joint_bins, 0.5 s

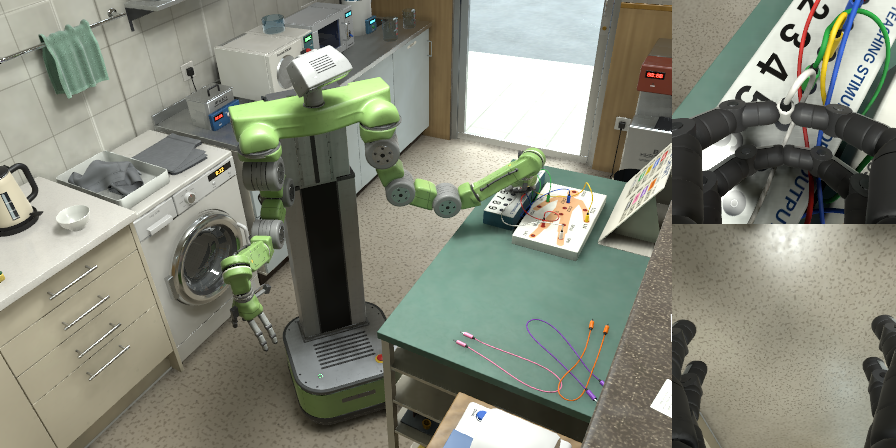R joints 26 -36 94 57 113 157 58, 396 -342 818, -2 3 -100, 87 48 0, 126, tips 18 -74 147, 18 74 147, -18 74 147, -18 -74 147. L joints 73 19 37 66 18 -148 -143, 74 720 876, -59 21 -78, 33 94 0, 6, tips 18 12 131, 18 -11 131, -18 -5 132, -18 6 132. Torso joints 584. Base. Camera 1749 -350 2111, -80 18 -57, 28 96 -9

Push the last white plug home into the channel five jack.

128 128 128 128 128 128 128 255 128 128 128 128 128 128 128 128 128 128 128 128 135 127 141 119 161 113 142 0 128 128 128 128 128 128 128 128 128 128 128 128 128 128 128 128
